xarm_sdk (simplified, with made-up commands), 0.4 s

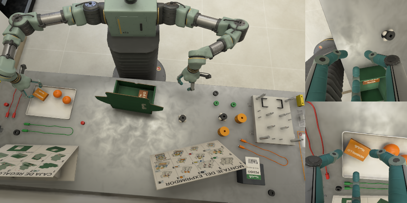R 418 -595 93, 0 0 -100, 51 86 0, 69, tips 0 -43 147, 37 21 146, -36 21 147. L 415 310 160, 14 -1 -99, 96 26 13, 44, tips 0 30 147, 26 -15 147, -26 -15 147. Base. Camera 830 87 1149, -30 2 -95, 1 100 2
right.set_servo_cartesian([417.8, -595.0, 92.6, -180.0, 0.0, 149.0])
right.set_gripper_position(411)
right.move_thumb(0.0, -42.8, 146.5)
right.move_index(36.6, 21.1, 146.4)
right.move_middle(-36.4, 20.9, 146.5)
left.set_servo_cartesian([415.4, 310.1, 160.5, 172.6, 2.6, 104.8])
left.set_gripper_position(265)
left.move_thumb(0.0, 30.0, 146.9)
left.move_index(26.3, -15.3, 147.1)
left.move_middle(-26.0, -14.9, 146.9)
base.move(0.0, 0.0, 0.0)

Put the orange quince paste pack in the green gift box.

right.set_servo_cartesian([418.2, -596.7, 26.4, -180.0, 0.1, 149.7])
right.set_gripper_position(413)
right.move_thumb(0.0, -42.9, 147.3)
right.move_index(36.0, 21.4, 146.4)
right.move_middle(-36.0, 21.5, 146.5)
left.set_servo_cartesian([415.5, 309.7, 160.5, 172.6, 2.7, 104.8])
left.set_gripper_position(264)
left.move_thumb(0.0, 30.1, 146.9)
left.move_index(26.6, -15.2, 147.2)
left.move_middle(-26.0, -15.0, 146.9)
base.move(0.1, -0.2, 0.0)
